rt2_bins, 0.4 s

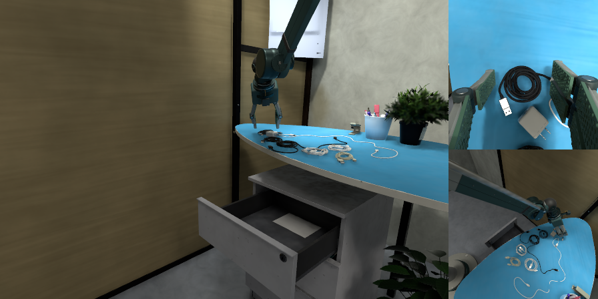R 1156 300 794, 55 -9 -83, 2 -99 12, 90. Camera -111 368 998, 96 10 -26, 10 -99 0

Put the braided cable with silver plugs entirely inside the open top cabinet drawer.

0 133 127 108 128 128 128 162
